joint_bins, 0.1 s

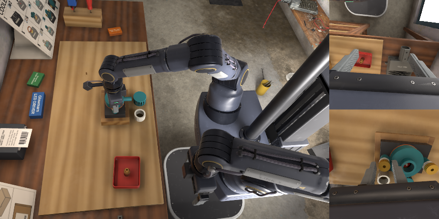R joints -46 57 -63 89 34 60 152, 514 -152 126, -1 1 -100, 17 -99 -1, 34. L joints -27 -9 -8 115 -20 81 23, 296 218 299, 0 0 -100, 0 100 0, 110. Torso joints 513. Base. Camera 491 411 1013, -17 -51 -84, -99 12 12

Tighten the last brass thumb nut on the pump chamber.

132 125 136 128 120 125 89 78 128 128 128 128 128 127 128 255 129 128 128 128
